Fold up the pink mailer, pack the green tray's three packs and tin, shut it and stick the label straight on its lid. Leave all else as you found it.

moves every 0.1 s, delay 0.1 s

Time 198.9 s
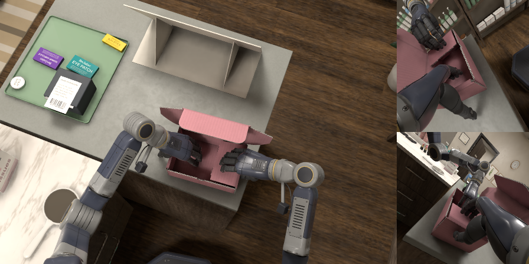C570 R521783328467594511410465527052t516513624i521578625m504582625r488577621l472572609e557774250 L480797342495600503402494521096t515512623i521394624m504393625r488394622l472395602e415769291

R500507500497500490500t500508500
R501508500497500493500t500508500i500498500l501505500
R502507500498500495500t500507499i500496499m500496499r500498500l501499500
R502508500499500496500i500495499r500497500l500497500
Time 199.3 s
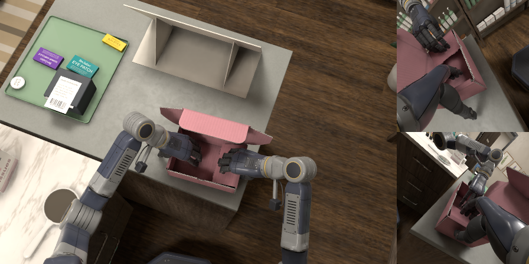C570 R522786328480598507406479529044t515518625i521576625m504579625r488575621l472576609e558773251 L480797342495600503402495521096t515512623i521394624m504393625r488394622l472395602e415769291

R503507500499500497500t500505499i500494499m500496499r500496500l500497500
R503506500499500497500i500495500m500498500l500498500
R504506500m500498500r500499500
R504505499499500498500t500503500i500496500r500499500l500498500
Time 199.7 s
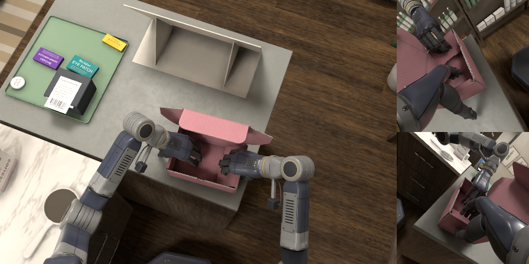C570 R523788327485599505406484529036t515523624i521573625m504575624r488571621l472573609e558773251 L480797342495600503402495521096t515512623i521394624m504393625r488394622l472395602e415769291

R504504499499500498500t500504500i500497500m500498500
R503503500499500498500i500497500l500498500
R503503500499500498500t500503500i500497500m500498501l500498500
R502503500t500503500i500496500m500498501l500497500
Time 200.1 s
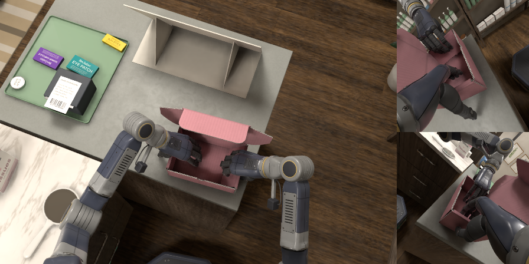C570 R524790327488599504405487529031t516526624i521571625m504573624r488571621l472571609e558773252 L480797342495600503402495521096t515512623i521394624m504393625r488394622l472395602e415769291

R502502500500500499500i500496500m500497500 Lm498501502
Rt500503499i500495499m500497499l500497500
Rt500504499i500494499m500496499r500499500l500497500
Rt500505499i500494499 L501500500500500500500
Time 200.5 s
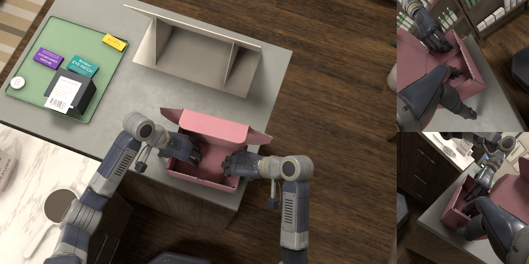C570 R524790327489599504405488529025t516530623i521569625m504570625r488570621l472568609e558773251 L480797342495600503402495521096t515512623i521394624m504393625r488394622l472395602e415769291

Rt500506499i500494499m500497500
R500499500t500507499i500494499m500498500r500499500 Lm500501500
Rt500508498i499494499m500497500r500499500l500499500 Lm501500499
R499499498t500509498i499493499m500496500r500499500l500498500
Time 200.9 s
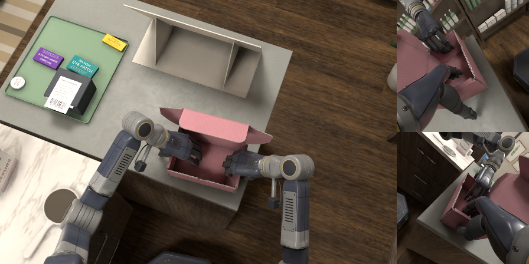C570 R525790327489599504405489529020t516532623i521566625m504568625r488569621l472566609e558773251 L480797342497600503402496521096t515512623i521394624m502394627r488394622l472395602e415769291

Rt501511497i499492498m500496499r500499500 Lm502500499
Rt501512497i500492498m500496499r500498500l500498500 L499502499500500502500
R499500499500501500500t502514496i500491498m500495499l500498500 L499508498500500506500m502500499
R500501499499502499500t502515495i500490497 L499513497499501510500
